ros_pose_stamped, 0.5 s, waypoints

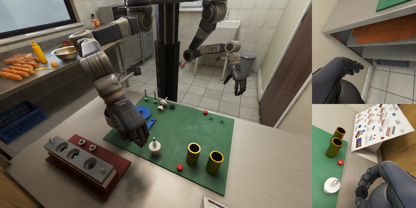R 607 -343 965, 2 -1 -100, 89 45 1, 21, tips 15 29 124, 23 64 125, 6 66 125, -10 42 56, -22 41 51. L 302 269 833, -9 0 -100, -100 0 9, 96, tips 15 12 123, 21 -106 124, 4 -106 125, -13 -107 122, -28 -104 102. Base. Camera 898 -341 1321, -76 17 -63, 26 96 -6
right_pose: {position: {x: 0.6067, y: -0.3428, z: 0.9651}, orientation: {x: 0.524, y: 0.852, z: 0.002, w: 0.009}}
right_gripper: {position: 0.0215}
right_thumb: {thumb_x: 0.0150, thumb_y: 0.0287, thumb_z: 0.1239}
right_index: {index_x: 0.0235, index_y: 0.0642, index_z: 0.1250}
right_middle: {middle_x: 0.0064, middle_y: 0.0661, middle_z: 0.1250}
right_ring: {ring_x: -0.0097, ring_y: 0.0424, ring_z: 0.0561}
right_little: {little_x: -0.0219, little_y: 0.0415, little_z: 0.0506}
left_pose: {position: {x: 0.3023, y: 0.2693, z: 0.8329}, orientation: {x: 0.706, y: -0.707, z: -0.032, w: 0.031}}
left_gripper: {position: 0.0960}
left_thumb: {thumb_x: 0.0151, thumb_y: 0.0120, thumb_z: 0.1231}
left_index: {index_x: 0.0211, index_y: -0.1057, index_z: 0.1242}
left_middle: {middle_x: 0.0040, middle_y: -0.1062, middle_z: 0.1253}
left_ring: {ring_x: -0.0125, ring_y: -0.1069, ring_z: 0.1215}
left_little: {little_x: -0.0281, little_y: -0.1044, little_z: 0.1022}
base: {forward: 0.0000, left: 0.0000, turn_left: 0.000}

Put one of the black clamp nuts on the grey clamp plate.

right_pose: {position: {x: 0.6472, y: -0.4532, z: 0.9571}, orientation: {x: 0.484, y: 0.875, z: 0.004, w: 0.015}}
right_gripper: {position: 0.0070}
right_thumb: {thumb_x: 0.0157, thumb_y: 0.0408, thumb_z: 0.1207}
right_index: {index_x: 0.0226, index_y: 0.0579, index_z: 0.1236}
right_middle: {middle_x: 0.0062, middle_y: 0.0603, middle_z: 0.1231}
right_ring: {ring_x: -0.0098, ring_y: 0.0426, ring_z: 0.0559}
right_little: {little_x: -0.0216, little_y: 0.0415, little_z: 0.0505}
left_pose: {position: {x: 0.3021, y: 0.2695, z: 0.8324}, orientation: {x: 0.705, y: -0.707, z: -0.032, w: 0.031}}
base: {forward: 0.0000, left: 0.0002, turn_left: 0.000}
